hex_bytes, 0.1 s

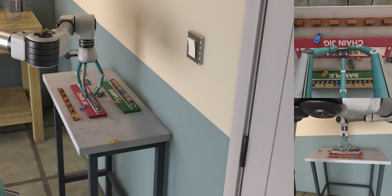R -222 721 1671, 0 100 0, 16 0 99, 37, tips 0 -24 200, 20 12 199, -23 14 200. Base. Camera 756, 1 40 92, 100 -3 0

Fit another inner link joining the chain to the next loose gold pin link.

7BC85C7A081880483AC30800800800800800800800800800800800800
